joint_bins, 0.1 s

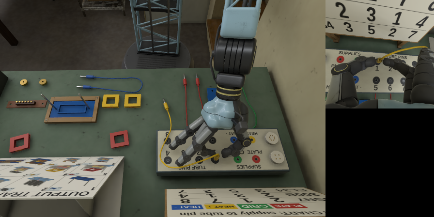R joints -39 68 -26 77 55 4 63, 955 321 110, 63 2 -78, 14 -99 8, 16, tips 0 -21 158, 30 112 167, 0 18 160, -30 125 156. Torso joints 702. Camera 1130 193 678, -48 -7 -88, -12 99 -2

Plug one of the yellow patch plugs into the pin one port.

126 130 123 125 123 136 136 27 128 128 128 128 131 126 128 128 128 128 128 128 129
